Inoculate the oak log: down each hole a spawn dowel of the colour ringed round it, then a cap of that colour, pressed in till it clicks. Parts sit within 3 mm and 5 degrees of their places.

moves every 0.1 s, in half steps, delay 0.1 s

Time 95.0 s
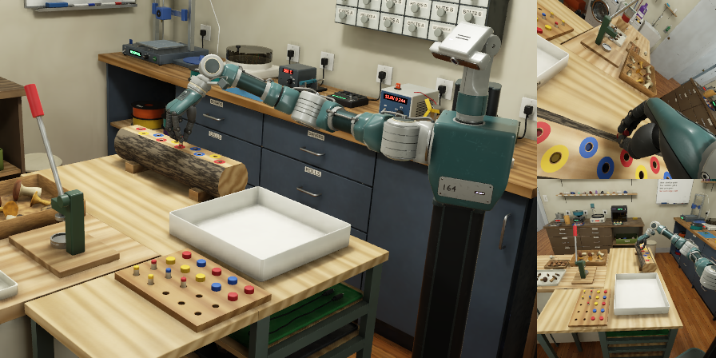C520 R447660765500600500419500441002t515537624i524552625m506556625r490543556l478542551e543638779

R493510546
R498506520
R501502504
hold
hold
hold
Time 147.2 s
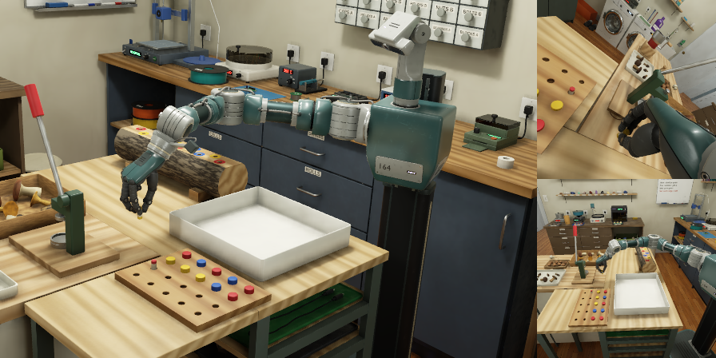C520 R435674665499600500424500435002t516539623i524555625m505558625r490543556l478542551e481633757

R486482613
R486482613501502498500
R486482613
R487482611
R486482613
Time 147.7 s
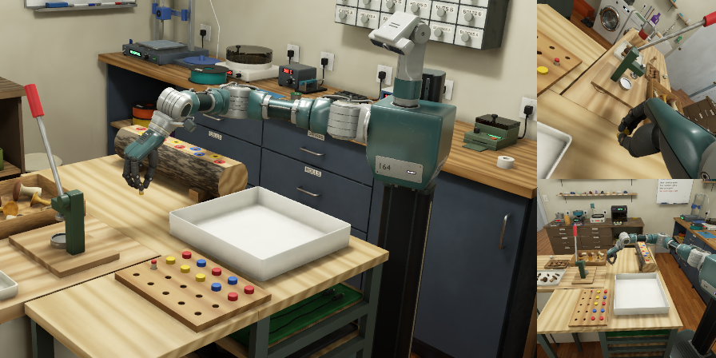C520 R431670694500600500423500436002t516539623i524555625m505558625r490543556l478542551e485635781

R486482613500502500500
R486482613t499507498
R487482611
R484484612
R484484612
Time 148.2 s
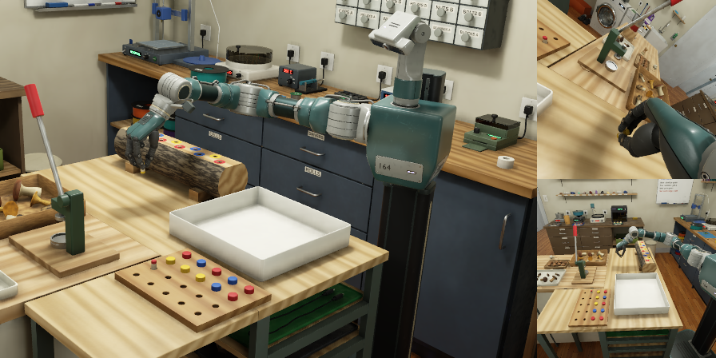C520 R427666722500600500423500437002t515539624i523555625m505558625r490543556l478542551e494638800

R486484613500502500500e532530540
R486484613e529534536
R486486613e527526531
R486486613
R487486611502502499500
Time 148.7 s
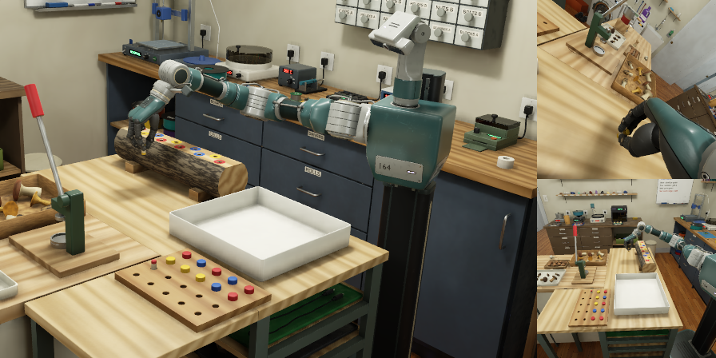C520 R423663752500600500422500437002t515539624i523555625m505558625r490543556l478542551e503644811

R487486611
R487488611
R486488613500502500500
R484490612e505504504
R485492608e499502498
